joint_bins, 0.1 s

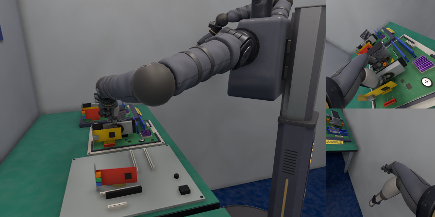R joints 3 127 1 122 101 -44 39, 458 -354 293, 0 0 -100, 100 0 0, 96, tips 15 -12 123, 21 106 124, 4 106 125, -13 107 122, -28 104 102. L joints 23 79 -36 107 94 -39 -23, 492 350 67, 10 -9 -99, -78 61 -13, 11, tips 15 -33 123, 24 -59 125, 8 -59 124, -10 -43 56, -22 -41 51. Torso joints 664. Base. Camera -202 921 388, 59 -76 -29, -80 -60 -3

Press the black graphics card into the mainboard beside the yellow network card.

128 128 128 128 128 128 128 255 128 128 128 128 128 128 128 128 128 128 128 128 128 128 128 128 127 128 128 127 128 129 1 128 128 128 128 128 128 128 128 128 128 128 128 128 128 128 128 128 128 128
